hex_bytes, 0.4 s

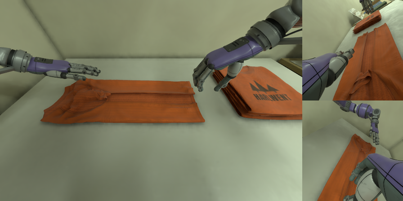R 183 211 241, 0 100 0, -100 0 8, 35, tips 15 22 124, 21 72 125, 4 72 125, -13 72 122. L -303 272 312, 16 98 9, -87 18 -46, 29, tips 56 -104 74, 27 -143 97, 4 -153 102, -18 -145 98. Base. Head 0 49. Camera 1164, 0 75 66, 100 0 0

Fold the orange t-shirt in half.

800800800800800800A1E8008008008008008008008008008008008007FF7F37A57C98017FEB29800800800800800800800800800800800800800800800800800
